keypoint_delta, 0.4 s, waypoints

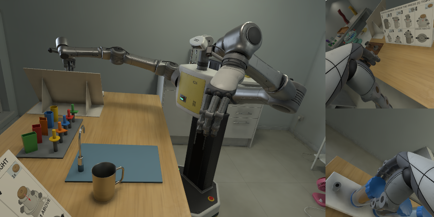R -629 423 1517, 2 100 0, -4 1 100, 48, tips 13 16 134, 26 80 136, 7 81 136, -11 47 60. L 153 235 514, 0 100 0, 49 0 87, 104, tips 9 10 133, 25 -112 135, 6 -113 135, -11 -113 131. Base. Camera 601, 4 39 92, 99 -10 0

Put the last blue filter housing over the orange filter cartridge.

R500501499500499506499499497t500499500i500501500m500501500r500500500 L500500500 B500500500
